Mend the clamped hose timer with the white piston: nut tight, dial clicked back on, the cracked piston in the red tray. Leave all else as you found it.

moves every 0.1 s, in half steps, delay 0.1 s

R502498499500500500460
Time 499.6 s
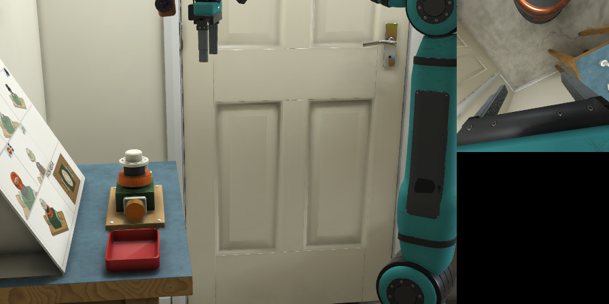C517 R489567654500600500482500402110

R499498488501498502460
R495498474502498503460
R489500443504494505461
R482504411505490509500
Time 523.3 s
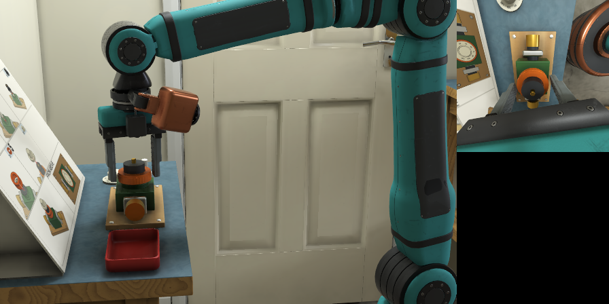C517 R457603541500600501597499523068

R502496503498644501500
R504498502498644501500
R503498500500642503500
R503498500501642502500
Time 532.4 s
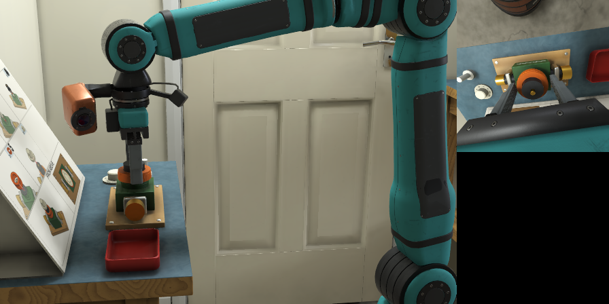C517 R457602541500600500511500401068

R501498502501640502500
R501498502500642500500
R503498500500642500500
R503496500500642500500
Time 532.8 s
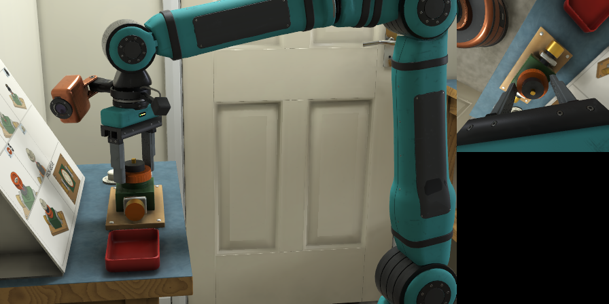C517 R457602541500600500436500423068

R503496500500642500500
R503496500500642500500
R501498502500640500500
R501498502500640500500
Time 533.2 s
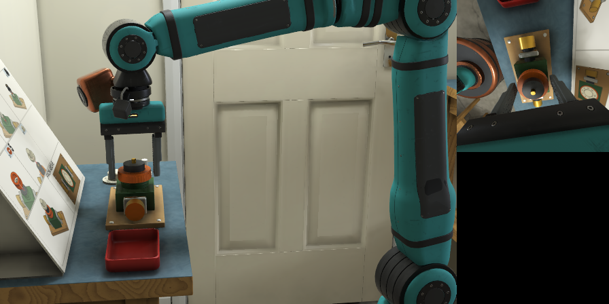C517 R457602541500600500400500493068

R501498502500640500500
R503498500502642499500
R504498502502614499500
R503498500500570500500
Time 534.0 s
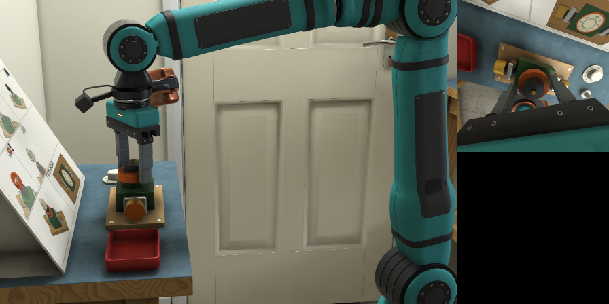C517 R457602541500600500441499581068

R502498503500500500460
R503498500500500500460
R503498500500500500490
R503498500500498500490
R503498500500472500490
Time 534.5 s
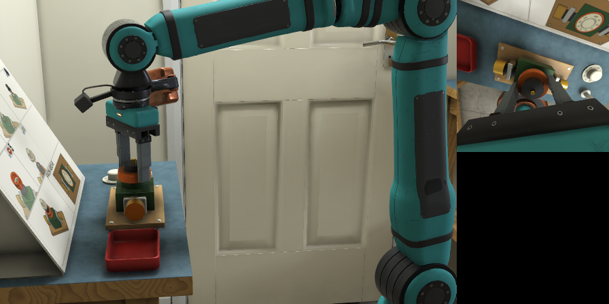C517 R457602541500600501441499581059

R503498500500432500500
R503496500500394500500
R503496500500372500500
R503496500500364500500
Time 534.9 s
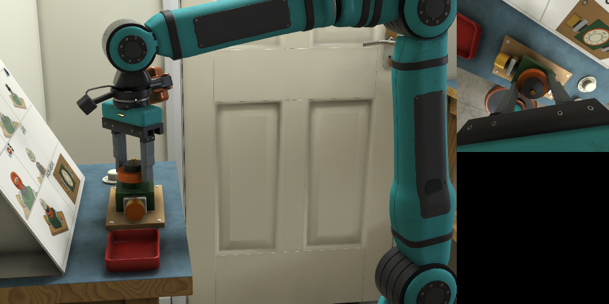C517 R457602541500600500420500560059

R503496500500364500500
R503496500500364500500
R503496500502364499500
R503494500502362499500
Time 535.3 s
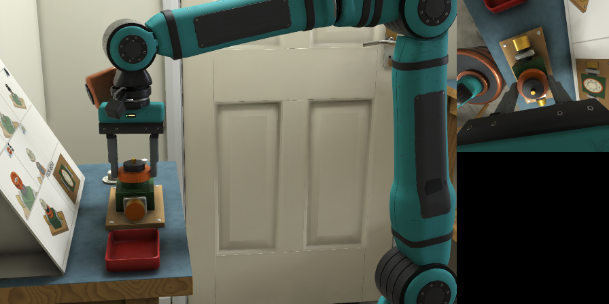C517 R457602541500600500401500488059

R503494500502362499500
R503494500500362497500
R503494500500364497500
R503494500502364499500
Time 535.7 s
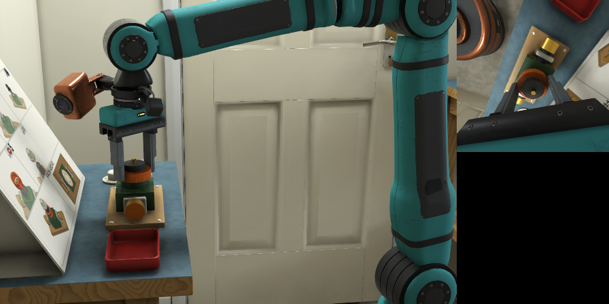C517 R457602541499600500438500421059

R503494500502364499500
R503494500502362499500
R503494500502362499500
R503494500502362499500
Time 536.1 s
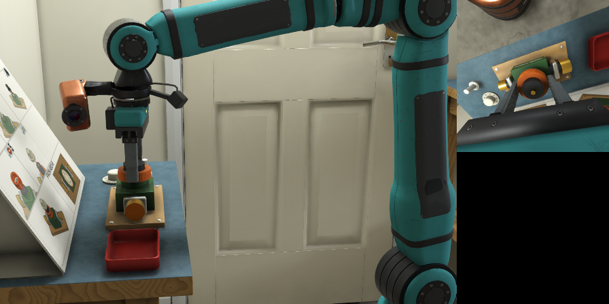C517 R457602541500600500511500401059

R503492500502364499500
R502492499503364500500
R502492499501364502500
R502492499501362502500
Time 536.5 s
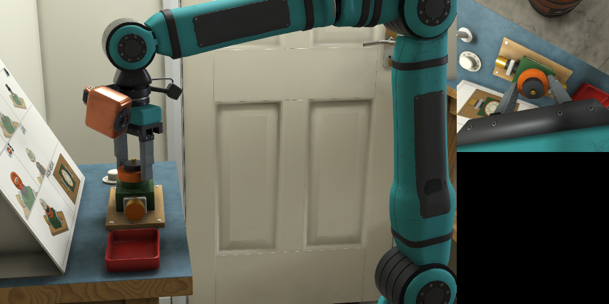C517 R457602541500600500577500436059

R502492499500364500500
R503496500500390500500
R501498502500432497500
hold
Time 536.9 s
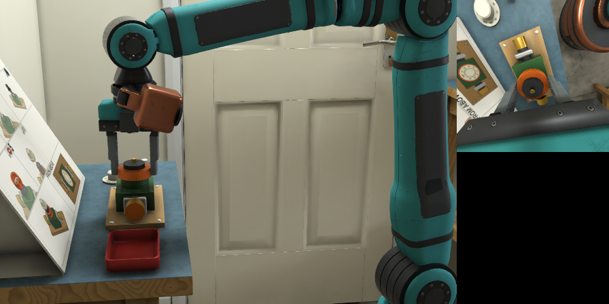C517 R457601541500600500600500506059

hold
R503498500500498500500
hold
R503494500
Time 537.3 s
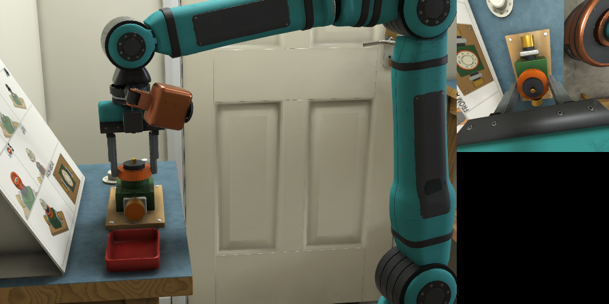C517 R457601541500600500598499519059

R501484502
R501470502
R502454503
R505444506500502500500
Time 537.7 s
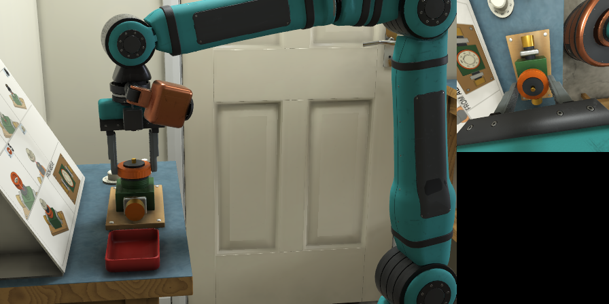C517 R457599541500600500598500519059

R504446522500512500500
R507458542500522500500
R507472568500534500500
R510484585500542500500
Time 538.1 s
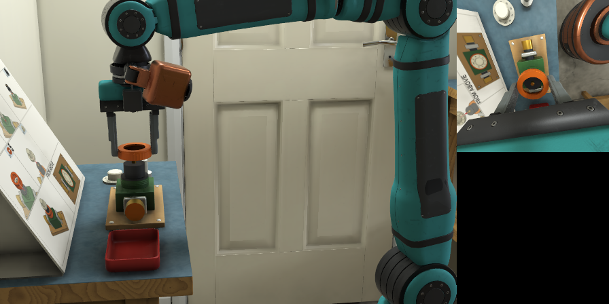C517 R458591543500600500599500514059

R512494597501546502500
R513500601501548502500
R513506601501548502500
R513510601500548500500
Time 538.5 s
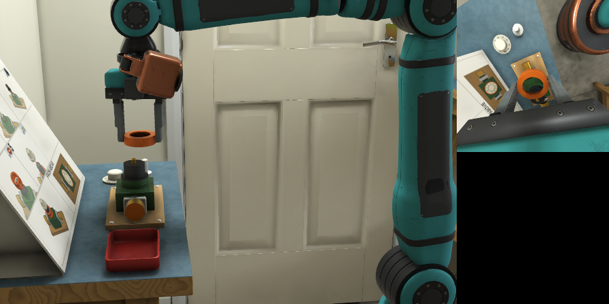C517 R459590558500600500599500490059

R513516601500548500500
R511522600500548500500
R512528597501548502500
R512534594503548500500
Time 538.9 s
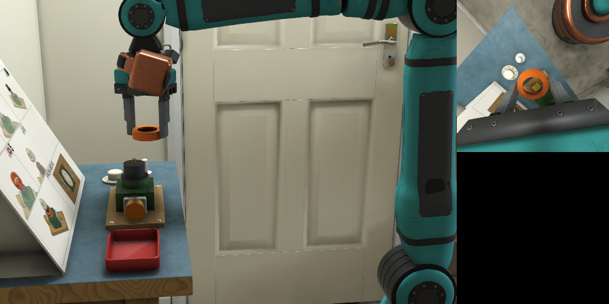C517 R461593574500600499593499463059

R513540591503548500500
R512548587503548500500
R509558577501548502500
R509568564500546500500
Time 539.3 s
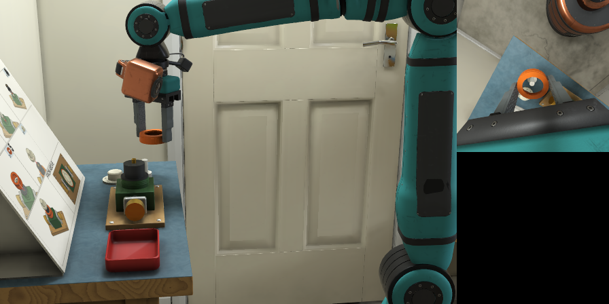C517 R462599589500600500579500439059

R505572546500542500500
R506568531500536500500
R504554515501524502500
R502538506
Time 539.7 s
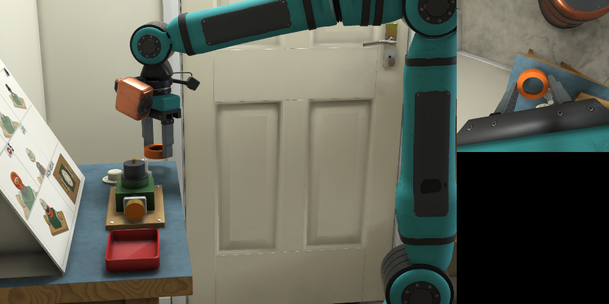C517 R463611598501600500562499422059

R501524502
R503514500
R503508500
R502502499500500500515
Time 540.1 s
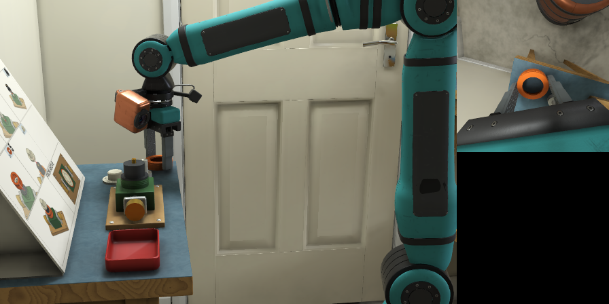C517 R463616599500600500558500418059

hold
hold
hold
hold
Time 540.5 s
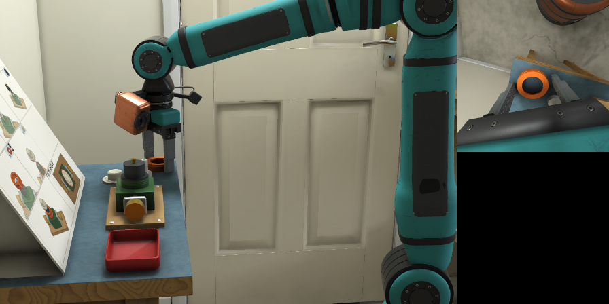C517 R463617599500600500558500418074

hold
R503490500
R502480499
R499460483499504506500
R496442462501510512500
R494428434499514518500
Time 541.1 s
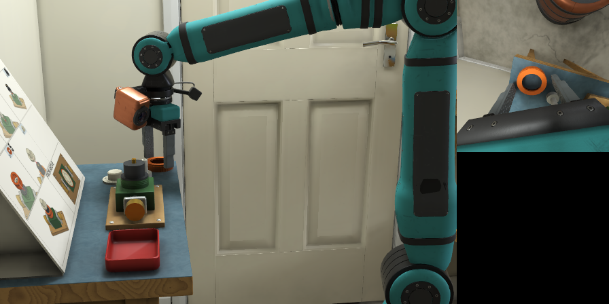C517 R463613598499600500557501418074

R493424409500516523500
R491426393497518525500
R488432383494520525482
R487436379491520525500
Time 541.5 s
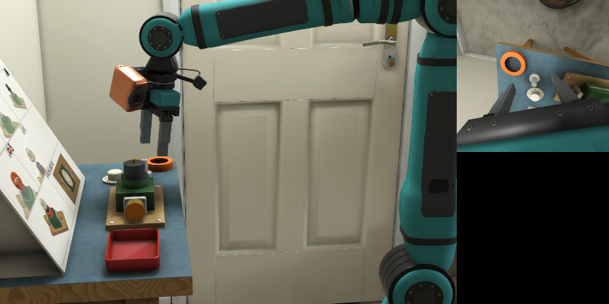C517 R461602583487599501548507413072

R487442376488518524500
R488448373487518525500
R489454372484518525500
R488466373483518523500
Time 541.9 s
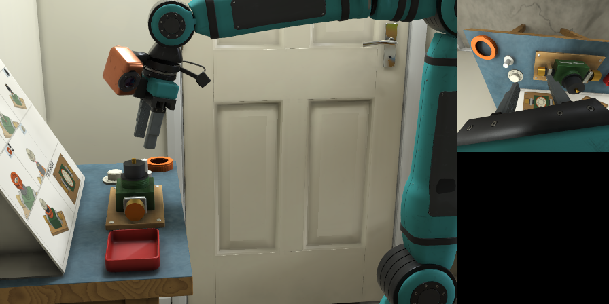C517 R459593563473596498537508408056

R489478377482516522500
R490500399482512519500
R494522426484510515500
R497538457
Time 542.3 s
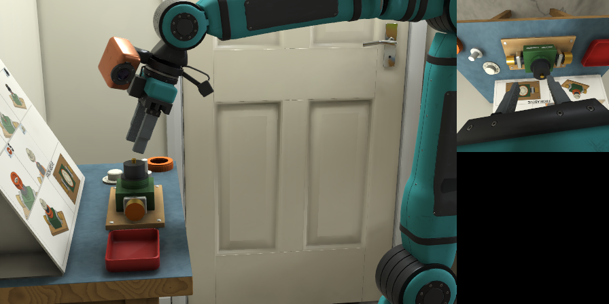C517 R457591543461592491528502404056

R500546480
R502540493497500502500
R503530500
R501516502498500501500
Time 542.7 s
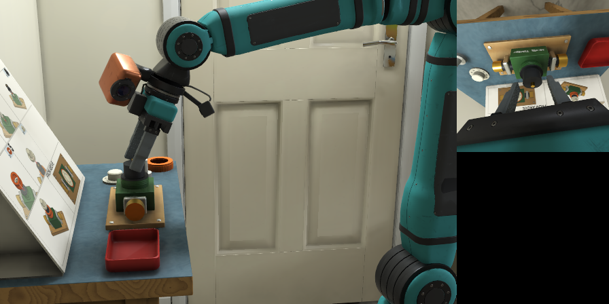C517 R457597540459591489526501404056

hold
hold
hold
R503498500500500500460
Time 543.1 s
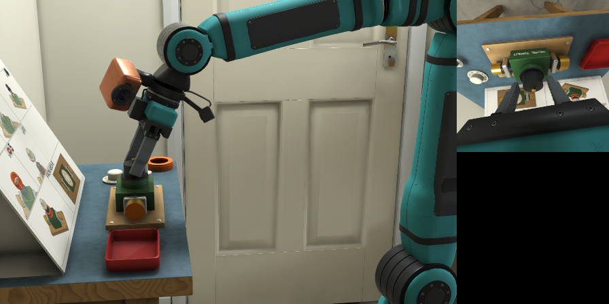C517 R456599541459591489526500404056

R503498500500500500460
R503498500500500500460
R503498500500500500463
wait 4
R503490500
R503480500
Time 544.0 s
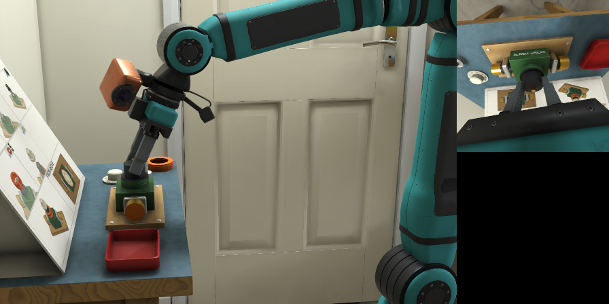C517 R456599540459591489526500404037

R503464500
R504454505
R507452522500504500500
R514460545500508500500
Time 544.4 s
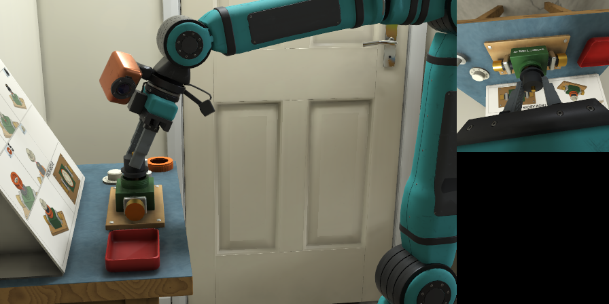C517 R457595541459591489526500404037

R524478580500514500500
R532496610500518500500
R539518629500520500500
R540536633501522502500
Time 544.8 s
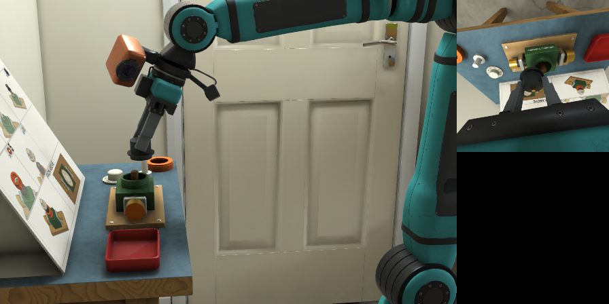C517 R459591551459591491520500402037

R538558625501522502500
R533574611503522500500
R525582582502520499500
R516580553502516499500
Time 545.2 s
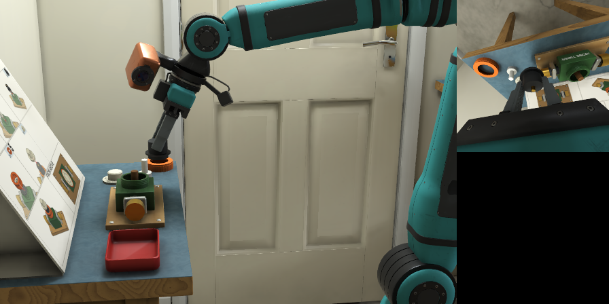C517 R465599571458590496509499400037

R511564527
R507544512
R502526503501502502500
R503516500
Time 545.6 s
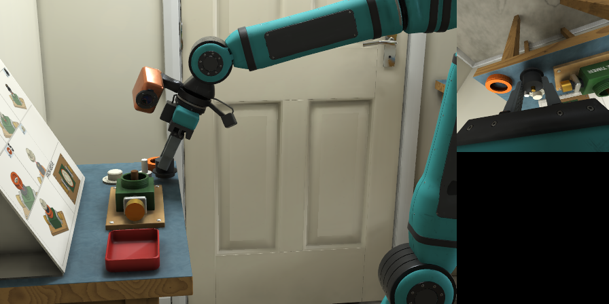C517 R467610578458591499502500400037

hold
R503502500500500500519
hold
hold
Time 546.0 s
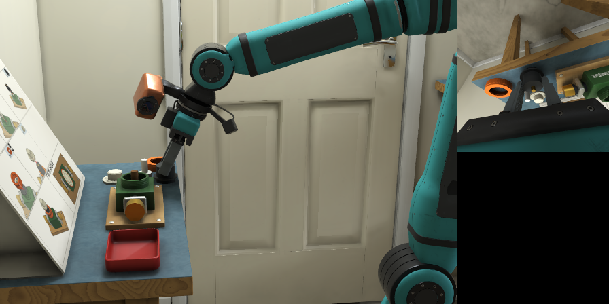C517 R467612578457590500501500400045

hold
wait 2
R502490499
R500478497
R498456484500494500500
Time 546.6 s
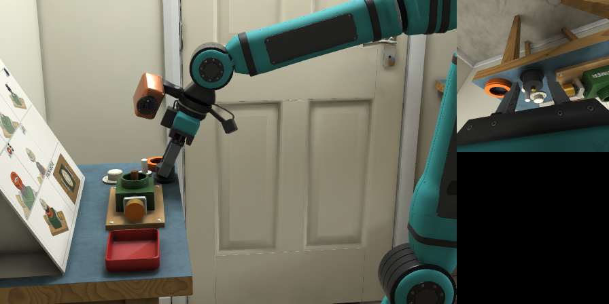C517 R467612578458591500501500400056

R492436466500490500500
R484428437500484503500
R476432410500482503500
R470446389500480503500
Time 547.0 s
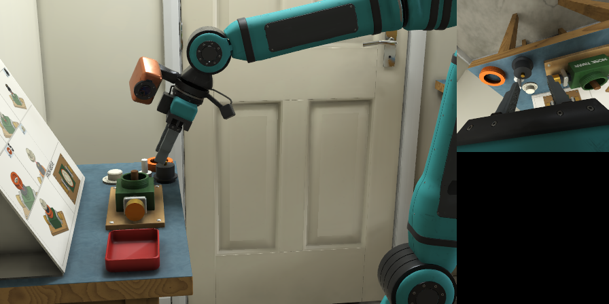C517 R465602572457590497507500400056

R466458377498478501474
R466476374498478501500
R468488380498480501500
R474504401498482501500
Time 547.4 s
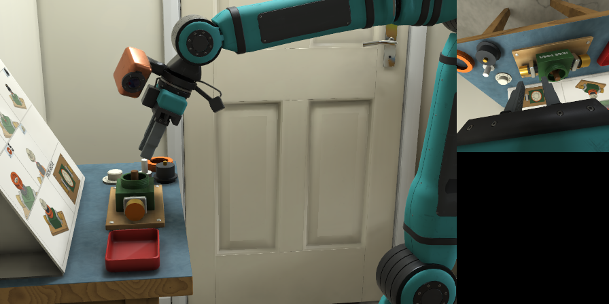C517 R460596553457590492519501402029

R481516426498486501500
R490524455
R496524478
hold
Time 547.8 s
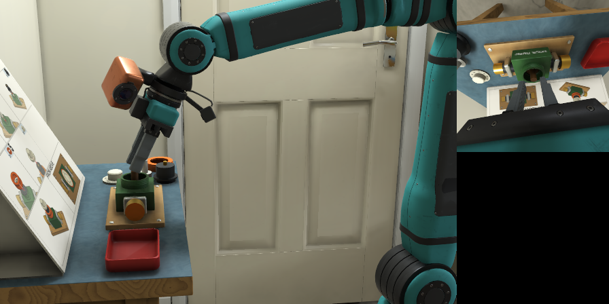C517 R456599541458590489526501403030

R502506499
hold
hold
R501498502500500500470
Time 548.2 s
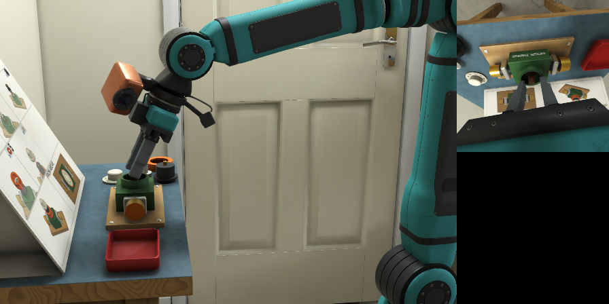C517 R456601540457590489526500403030

hold
hold
hold
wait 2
R503484500
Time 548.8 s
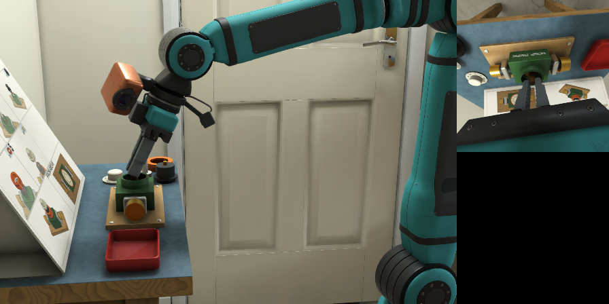C517 R456601540458590489526500403011

R503470500
R503452500
R503444498500498500500
R504448479500496500500
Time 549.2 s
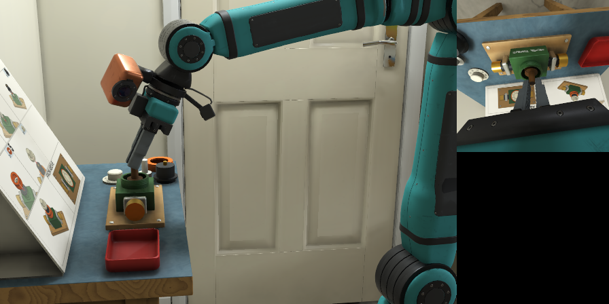C517 R456596540458590489526500403011

R506460455500492500500
R509478420500486500500
R513494389500480500500
R514506368500478500500
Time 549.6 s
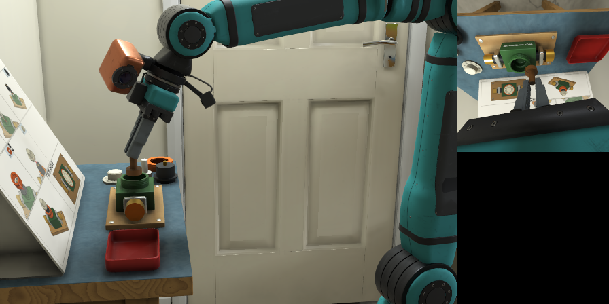C517 R457590532458590487531501405011

R514516358498476501500
R514524355497476500500
R515530359497476500500
R515534369497478500500
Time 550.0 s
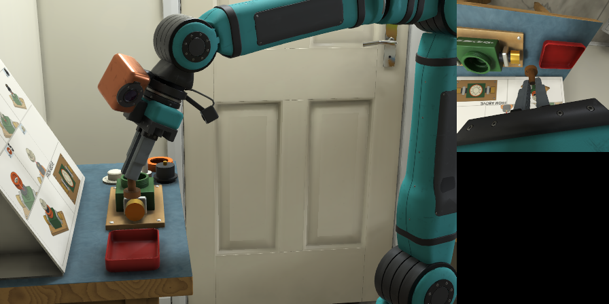C517 R459593509460590482543501410011

R513538386497480500500
R510534419497484500500
R506530450
R504518476500494500500
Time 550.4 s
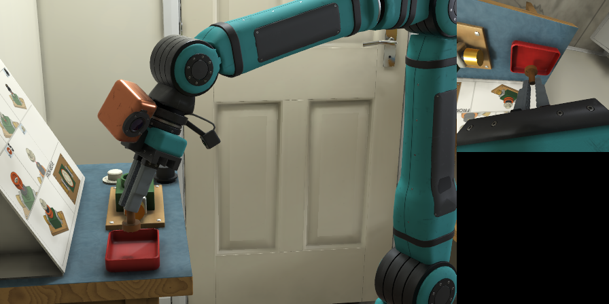C517 R461599492462590477552500415011

hold
R502502496500498500500
hold
hold
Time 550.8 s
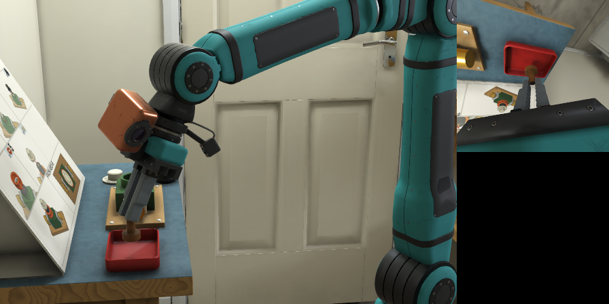C517 R461601490463590477554500416011

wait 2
R502508503
R502520503
R502530503
R504532502
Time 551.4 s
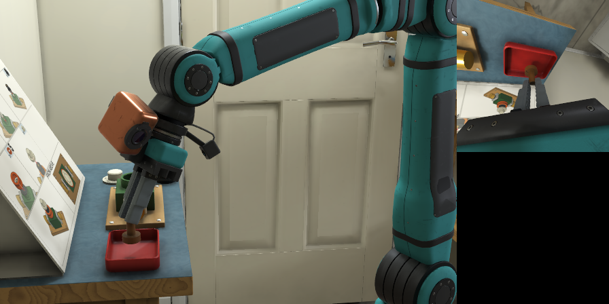C517 R461603490463590477554500416011

R504528502
R503520500
hold
R501502502500500500519
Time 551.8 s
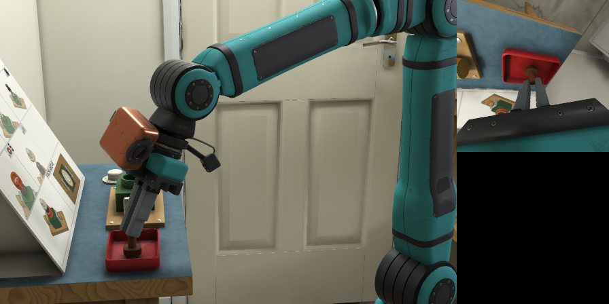C517 R461608490463590477554500416011

hold
hold
hold
hold
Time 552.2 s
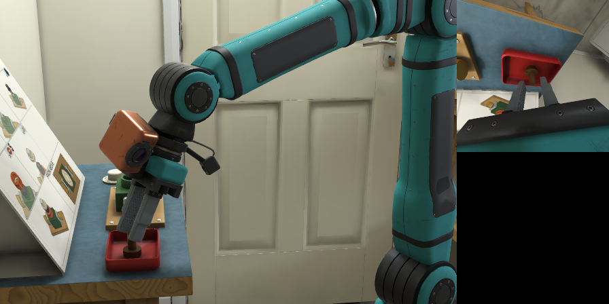C517 R461609490463590477554500416030

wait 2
R503494500
R502488503
R502470516498504501500
R503452536498510501500
R501444570500516500500
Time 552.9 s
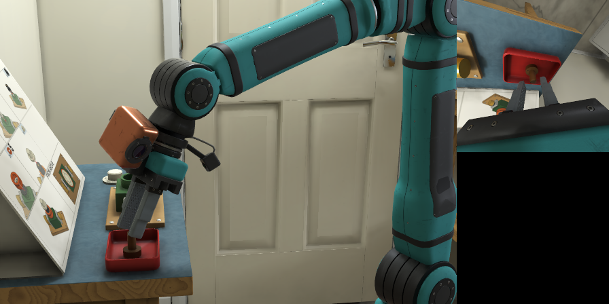C517 R461606491463590477553500415030

R501446600500520500500
R500458624500524500500
R501468636500524500500
R500480641502526499500
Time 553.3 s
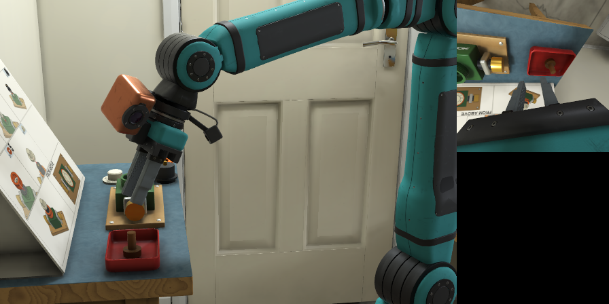C517 R461598506461590480543499410030

R499488642502526499500
R499494642503526500500
R500496644503524500500
R500500644503524500500
